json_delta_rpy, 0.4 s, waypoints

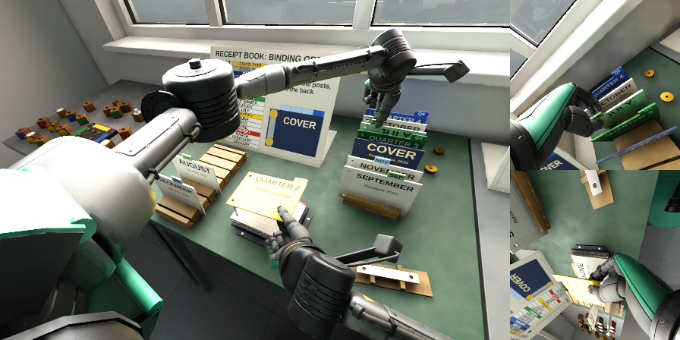R 370 211 850, 60 80 -9, 0 -11 -99, 0, tips 15 40 124, 23 52 126, 7 53 125, -10 43 56, -22 42 51. L 729 146 881, 1 3 -100, -99 -16 -2, 14, tips 15 -32 124, 23 -61 125, 6 -61 125, -10 -40 66, -21 -39 59. Base. Head 38 36. Camera 152 54 1240, 52 50 -70, 60 -79 -12

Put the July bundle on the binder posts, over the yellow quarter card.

{"right": {"position": {"x": -0.8, "y": 0.3, "z": -12.8}, "rotation": {"roll": -0.2, "pitch": 0.2, "yaw": -0.4}, "thumb": {"thumb_x": 2.3, "thumb_y": 22.1, "thumb_z": -9.1}, "index": {"index_x": -2.7, "index_y": -12.2, "index_z": -5.1}, "middle": {"middle_x": -1.5, "middle_y": -10.7, "middle_z": -5.7}, "ring": {"ring_x": -0.1, "ring_y": 0.2, "ring_z": -0.2}, "little": {"little_x": 0.3, "little_y": 0.1, "little_z": 0.1}}, "left": {"position": {"x": 0.4, "y": 0.1, "z": -13.4}, "grip": 0.04, "thumb": {"thumb_x": 0.0, "thumb_y": -5.0, "thumb_z": 0.0}, "index": {"index_x": 0.0, "index_y": 4.0, "index_z": 0.0}, "middle": {"middle_x": 0.0, "middle_y": 5.0, "middle_z": 0.0}, "ring": {"ring_x": -0.1, "ring_y": 0.1, "ring_z": 0.0}, "little": {"little_x": 0.5, "little_y": 0.5, "little_z": -0.6}}}
